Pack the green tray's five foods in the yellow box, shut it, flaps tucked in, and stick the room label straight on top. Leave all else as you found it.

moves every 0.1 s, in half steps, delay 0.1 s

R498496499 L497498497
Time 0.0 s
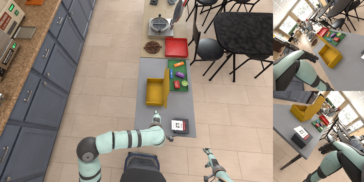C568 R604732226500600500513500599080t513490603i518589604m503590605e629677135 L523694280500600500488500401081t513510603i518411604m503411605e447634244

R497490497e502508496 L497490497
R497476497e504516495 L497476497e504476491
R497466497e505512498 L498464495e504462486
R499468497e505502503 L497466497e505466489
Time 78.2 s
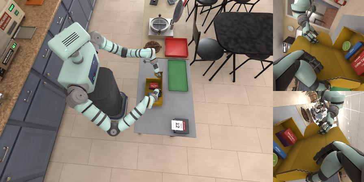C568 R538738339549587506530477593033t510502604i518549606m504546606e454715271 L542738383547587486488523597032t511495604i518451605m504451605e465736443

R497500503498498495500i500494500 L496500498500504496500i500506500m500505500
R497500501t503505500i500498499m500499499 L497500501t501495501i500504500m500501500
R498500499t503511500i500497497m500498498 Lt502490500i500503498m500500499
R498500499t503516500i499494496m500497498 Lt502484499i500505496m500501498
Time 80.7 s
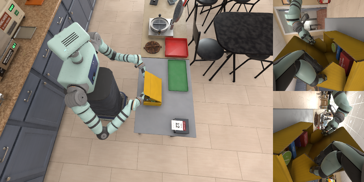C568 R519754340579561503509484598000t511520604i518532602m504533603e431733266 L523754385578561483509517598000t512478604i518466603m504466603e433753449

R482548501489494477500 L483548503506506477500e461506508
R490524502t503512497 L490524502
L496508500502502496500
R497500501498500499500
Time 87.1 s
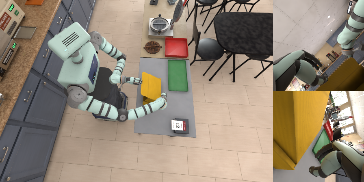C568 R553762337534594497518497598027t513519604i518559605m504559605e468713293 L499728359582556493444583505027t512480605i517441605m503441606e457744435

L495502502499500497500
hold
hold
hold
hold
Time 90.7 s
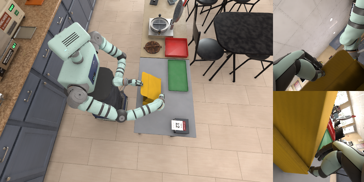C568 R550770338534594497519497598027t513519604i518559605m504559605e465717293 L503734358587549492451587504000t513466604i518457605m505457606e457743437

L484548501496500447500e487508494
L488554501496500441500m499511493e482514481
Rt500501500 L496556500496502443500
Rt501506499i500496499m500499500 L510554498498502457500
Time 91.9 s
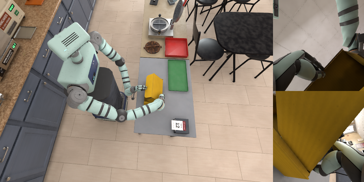C568 R551769338534594497520497598014t512528603i516554604m504556604e466717293 L513751357599487491513599500002t513469605i517455605m503452607e455745425

Ri502502500m500501500
Rt501496500i501503500 L506502501t502478490i500513494m500511494
L509502500501504507500t500492497i500504498m500504498
L512502499502508510500t500501500i500499500m500499500
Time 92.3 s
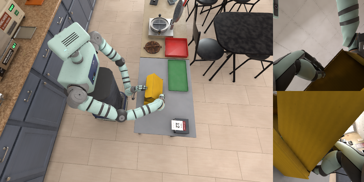C568 R551769338534594497520496598020t511524604i516555604m504557605e466717293 L513750357599487490513599499003t512469605i517455605m503452607e455745424

L516502499501506512500
L521504499500502513500t500501500i500498500m501499500
L521506499500502513500t500501500i499498500m501499500
L518508499502500514500t500503499i499495499m501496499
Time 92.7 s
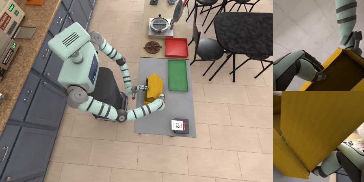C568 R551769338534594497519496598021t511523604i516555604m504558605e465717293 L517752357599495487505600500011t512473606i517452606m504448608e457744426

L513508500502500514500t501508499i500489499m500491498e512492499
L506508501501500512500t501514499i501486500m500486497
L481502502501500512500t500516499i501483500m500483496
L455496506502500514500t500517500i501482500m500480496
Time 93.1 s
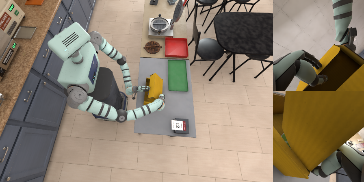C568 R550769338534594497519496598022t512522604i516555604m504558605e465717293 L519754356599504487496600501032t513483605i517440605m504436605e458743427

Rt501499501 L440486510503500526500t500511500i501484499m500490500
L436476510504500539500i501489499m499497502e493504552
L443468509504500548500i501495499e495500544
Ri501502501 L457462507507500552500i501500500m500503501e495502531
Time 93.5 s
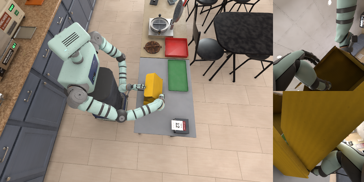C568 R550769338534594497519496598023t512521605i517556604m504558605e465717293 L505751358594532488468595504062t513496605i518420604m503423605e456744438

L471458504507500552500i500504501e494502517
L486458502506500554500i500505501e496502500
Rm500501500 L497456501506500554500e496504485
L502456501506500554500e495508467
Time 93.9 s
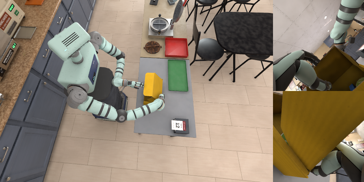C568 R550769338534594497519496598023t512521605i517557605m504558605e465717293 L501745359576564490437577509059t513496604i518424605m504425605e455745440

L507456499506500554500e492508450
L514456498506500554500e491506430
L525456498509500553500e494498409
Rt500499499i501502500 L535460496509500553500e510482403
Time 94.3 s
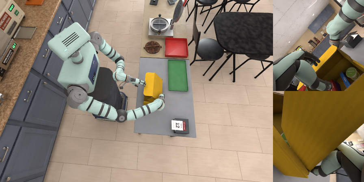C568 R550769338534594497519496598024t512521605i517557605m504558605e465717293 L503735359540592495409540512059t513496605i518425605m504426605e452746424

L549466494505500551500e534460417
Rt500499500i501503500 L559476492505500546500e552446440
L556488493505500533500e555448472
L546498497502498519500e550460501
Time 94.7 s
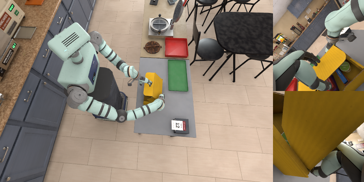C568 R550769338534594497519496598025t512520604i517558605m504558605e465717293 L513731357509600499401509514059t513496605i518425605m504426605e458739411

L526500501e532478512
hold
Ri501502501 L497496503498500499500
hold
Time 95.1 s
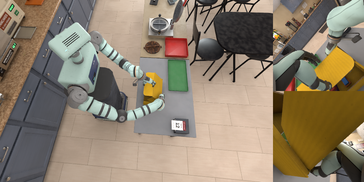C568 R550770338534594497519496598026t512520605i518559605m504558605e465718293 L518731357503600499401503513059t513496605i518425605m504426605e465734411

hold
L499498502
L504498502501500503500t500501500i500499500m500498500
Ri501500500 L513502501503500512500e520480500
Ri500499500 L524508500504500524500e534464503
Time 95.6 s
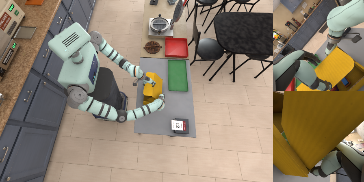C568 R550770338534594497519496598026t512520605i518560606m504558605e465718293 L518731357502600499401502513059t513497605i518425605m504425605e465734411

L535516501505502533500e546450506
Ri500499499 L534520503504502530500e547448513
L515524505501500507500e529476533
L496528505497498483500e511506553
